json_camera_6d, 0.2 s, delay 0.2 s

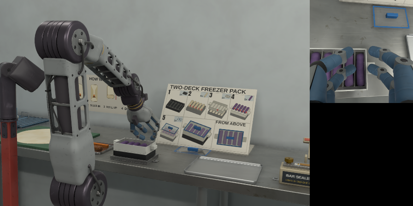R -25 118 1456, 29 72 63, 92 -3 -39, 25, tips 18 -21 147, 18 20 147, -18 19 146, -18 -19 146. Base. Camera 432, 3 -99 -14
{"arm": {"position": [-0.025, 0.118, 1.456], "rotation": [0.260, -0.693, 0.672, 0.920, -0.032, -0.390], "gripper": 0.025, "thumb": [0.018, -0.021, 0.147], "index": [0.018, 0.020, 0.147], "middle": [-0.018, 0.019, 0.146], "ring": [-0.018, -0.019, 0.146]}, "base": [0.000, 0.000, 0.000]}

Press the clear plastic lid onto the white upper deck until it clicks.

{"arm": {"position": [-0.024, 0.108, 1.455], "rotation": [0.262, -0.693, 0.672, 0.920, -0.031, -0.390], "gripper": 0.025, "thumb": [0.018, -0.021, 0.147], "index": [0.018, 0.021, 0.147], "middle": [-0.018, 0.020, 0.146], "ring": [-0.018, -0.021, 0.147]}, "base": [0.000, 0.000, 0.000]}
